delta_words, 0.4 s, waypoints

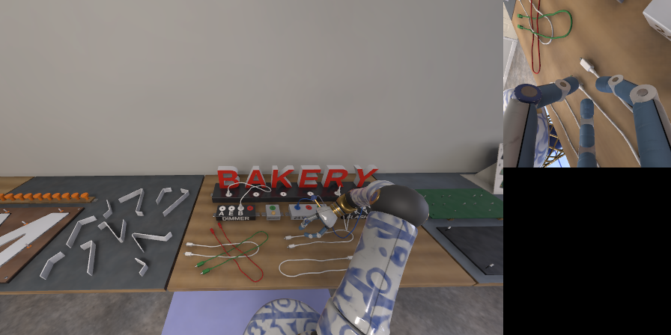R 233 654 450, -74 66 -12, 65 75 9, 24, tips 0 -20 146, 18 10 147, -18 10 147. Base. Camera 714, 0 58 82, 100 0 0

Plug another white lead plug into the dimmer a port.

R left 57 down 39 near 4 ccw 1 open 1t500500500i500500500m500500500 B500500500
